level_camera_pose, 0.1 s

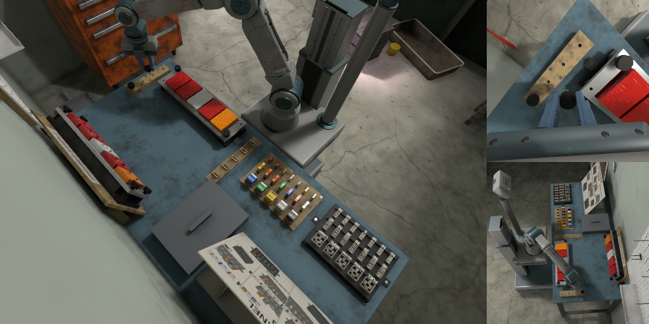R -320 768 800, 0 100 0, 100 0 3, 24. Base. Camera 873, 4 88 47, 100 -5 0
R420692450500600500600500503024 B500500500

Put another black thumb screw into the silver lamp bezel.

R426693449501600500590499545010
